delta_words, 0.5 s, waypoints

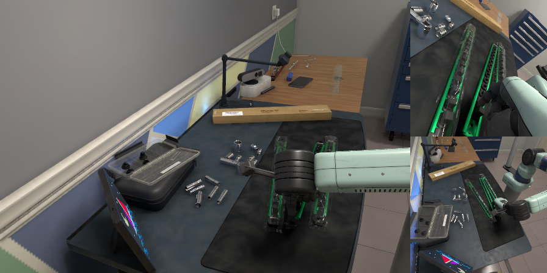R 189 535 622, 5 99 12, 43 -13 89, 32, tips 14 15 124, 15 80 125, 7 44 74, -9 40 66, -22 39 60. Camera 561, -3 47 88, 100 5 0

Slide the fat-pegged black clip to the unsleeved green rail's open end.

R right 2 down 14 away 1 tipaway 3 cw 1 tipright 2 open 1t502500501i500500500m500500499r500500500l500500500
